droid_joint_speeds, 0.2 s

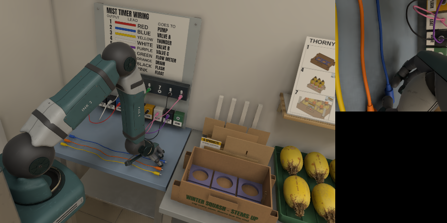R joints 12 50 125 -45 -55, 554 -123 1, 28 -57 -78, 87 49 -4, 9, tips 17 30 106, 18 64 108, 6 44 75. Torso joints 705. Camera -190 -500 779, 76 39 -52, 50 -86 9

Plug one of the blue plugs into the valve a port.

[0.00, 0.08, 0.01, -0.26, 0.08, 0.90, 0.000, 0.000, 0.000, 0.000, 0.000, 0.000, 0.000, 0.000, 0.000, 0.000]
